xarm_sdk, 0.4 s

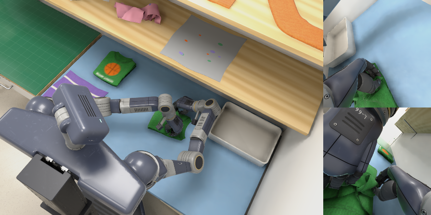R 581 -137 845, 1 25 -97, 4 97 25, 4, tips 16 40 123, 21 59 125, 4 59 125, -13 57 122, -28 59 109. L 448 -154 845, -5 31 -95, -14 94 31, 2, tips 14 -42 122, 21 -59 125, 4 -59 125, -13 -58 122, -28 -59 110. Base. Camera -202 -395 2224, 47 22 -86, 50 -87 6
right.set_servo_cartesian([581.5, -137.3, 844.7, 165.7, 0.2, 177.8])
right.set_gripper_position(35)
right.move_thumb(16.2, 40.1, 122.8)
right.move_index(20.9, 59.1, 125.1)
right.move_middle(4.3, 59.0, 124.7)
right.move_ring(-12.5, 57.3, 121.8)
right.move_little(-27.9, 58.9, 109.4)
left.set_servo_cartesian([448.0, -154.4, 845.1, 161.9, -0.1, -171.5])
left.set_gripper_position(19)
left.move_thumb(13.6, -42.0, 122.1)
left.move_index(21.4, -58.9, 125.3)
left.move_middle(3.8, -59.4, 125.1)
left.move_ring(-12.6, -58.4, 121.8)
left.move_little(-28.0, -58.7, 109.5)
base.move(0.0, 0.0, 0.0)

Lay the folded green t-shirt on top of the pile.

right.set_servo_cartesian([578.8, -135.8, 844.8, 171.8, 0.2, 180.4])
right.set_gripper_position(335)
right.move_thumb(14.8, 20.3, 124.2)
right.move_index(21.3, 73.2, 125.1)
right.move_middle(4.3, 73.6, 125.1)
right.move_ring(-12.6, 73.6, 121.7)
right.move_little(-27.1, 75.6, 109.5)
left.set_servo_cartesian([449.8, -154.0, 844.8, 168.5, -0.1, -171.5])
left.set_gripper_position(340)
left.move_thumb(15.2, -20.4, 124.3)
left.move_index(20.9, -72.9, 125.0)
left.move_middle(4.0, -73.6, 125.0)
left.move_ring(-12.6, -72.7, 121.7)
left.move_little(-27.0, -75.7, 108.7)
base.move(0.1, 0.0, 0.0)
